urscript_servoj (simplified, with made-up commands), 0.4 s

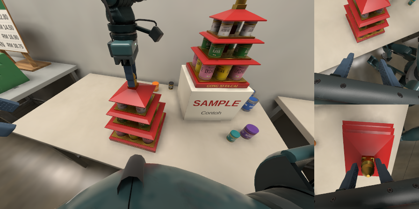R joints 142 1 -128 81 -30 76 152, 434 14 1015, -1 0 -100, -99 16 1, 42. L joints 121 85 -72 134 -50 91 1, 275 232 1056, 25 -43 -87, -87 -50 0, 60. Torso joints 268. Base. Head -10 44. Camera 110 -14 1200, 71 -12 -69, -17 -99 0
right: servoj([2.4782, 0.0124, -2.2349, 1.4145, -0.5224, 1.3253, 2.6522])
right: rq_move(159)
left: servoj([2.1140, 1.4751, -1.2593, 2.3391, -0.8811, 1.5819, 0.0196])
left: rq_move(117)
set_torso([0.268])
set_base([0.000, 0.000, 0.0000])
set_head([-0.1731, 0.7670])

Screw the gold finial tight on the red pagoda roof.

right: servoj([2.5000, 0.0125, -2.2154, 1.3640, -0.5085, 1.3930, 2.6341])
set_base([0.000, 0.000, 0.0001])
